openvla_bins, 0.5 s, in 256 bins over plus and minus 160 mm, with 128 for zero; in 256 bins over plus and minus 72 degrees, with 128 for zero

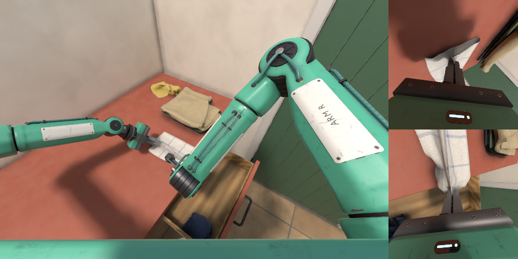R 15 159 634, 18 9 98, 45 -89 -1, 2. L -174 62 737, 70 34 62, 44 -90 -1, 2. Base. Head 0 48. Camera 1444, 0 -67 -75

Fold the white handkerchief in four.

126 131 129 129 129 127 0 127 132 129 129 129 127 0 128 128 128 128 128
